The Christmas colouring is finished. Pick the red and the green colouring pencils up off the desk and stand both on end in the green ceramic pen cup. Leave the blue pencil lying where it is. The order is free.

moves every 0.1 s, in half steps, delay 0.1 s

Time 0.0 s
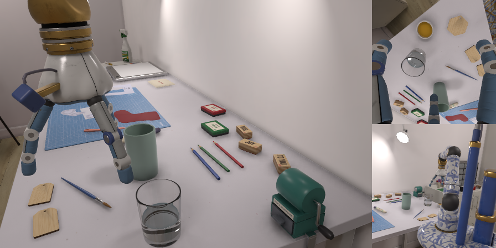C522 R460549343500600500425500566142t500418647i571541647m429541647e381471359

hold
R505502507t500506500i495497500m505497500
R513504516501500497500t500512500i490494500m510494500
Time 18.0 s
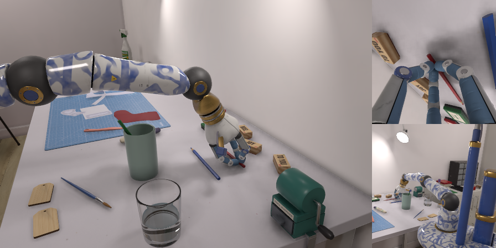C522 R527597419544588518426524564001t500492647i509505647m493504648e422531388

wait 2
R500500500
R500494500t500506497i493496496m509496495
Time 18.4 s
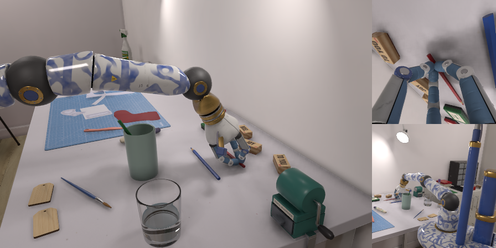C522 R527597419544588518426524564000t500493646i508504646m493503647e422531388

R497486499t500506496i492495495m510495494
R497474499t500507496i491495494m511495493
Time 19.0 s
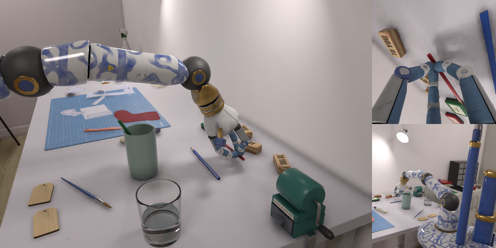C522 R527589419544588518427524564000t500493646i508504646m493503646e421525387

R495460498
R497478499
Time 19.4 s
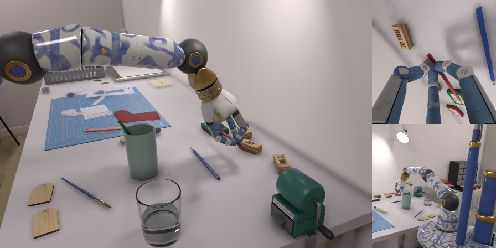C522 R525581418544588518427524564000t500493646i508504646m493502646e420519386

hold
R494488500493500498500
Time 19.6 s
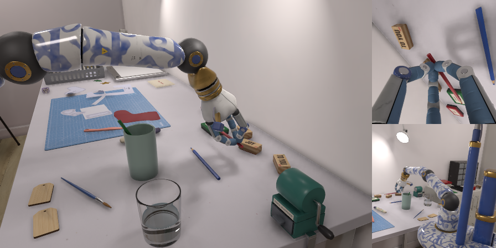C522 R526581418544588518426524564000t500493646i508504646m493502646e420519386

R487474499485500495500
R478458498477500492500
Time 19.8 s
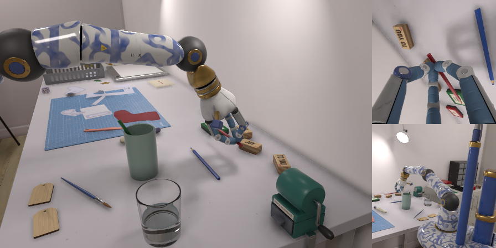C522 R525580418544588515427526563000t500493646i508504646m493502646e419518386

R473446497470500490500
R467438498466500490500t500509496i488494493m513494492
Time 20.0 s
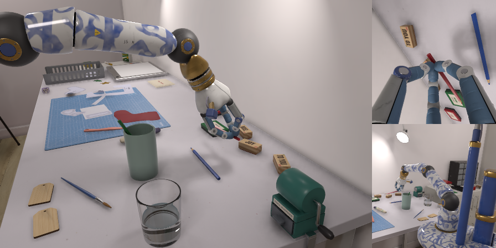C522 R522575418548588507428535560000t500493646i508504646m493502646e417511388

R461434500463500488500t500510494i486493491m515493490
R457432500463500487500t500512494i485492490m516492489
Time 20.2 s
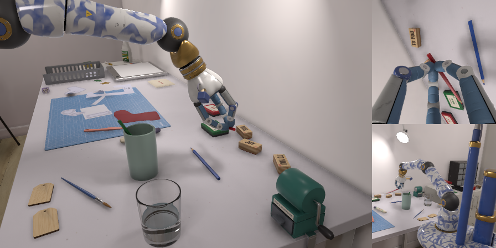C522 R519568417551586496429545555000t500493646i508504646m493502646e412503391

R455432500463500487500t500512493i484491489m517492488
R452432499463500487500
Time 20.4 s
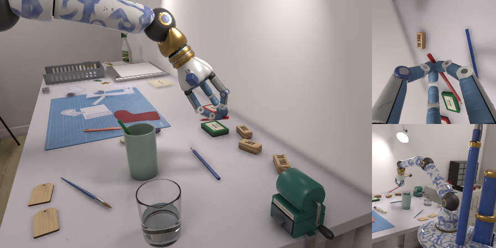C522 R514561417556582485432555548000t500493646i508504646m493502646e407496395

R451434502463500488500
R449438502463502488500
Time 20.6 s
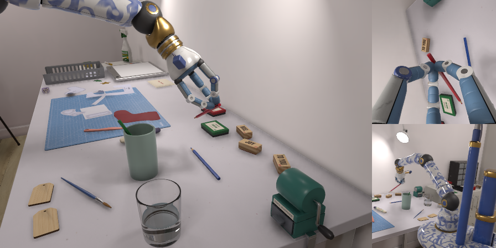C522 R511555417559577477434563541000t500493646i508504646m493502646e400489399

R446440504461502487500
R444442505461500487500
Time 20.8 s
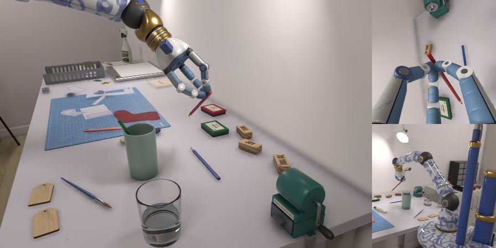C522 R504546416563569465438572531000t500493646i508504646m493502646e394485403

R444446505463500487500
R441450503463502487500
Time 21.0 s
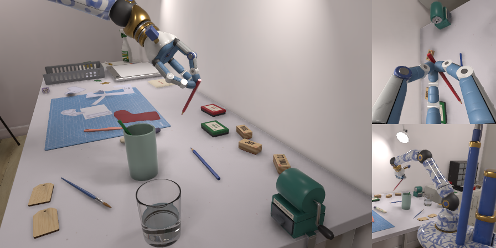C522 R498540416567560456442579520000t500493646i508504646m493502646e388481406

R439454504461502487500
R438460505461502487500
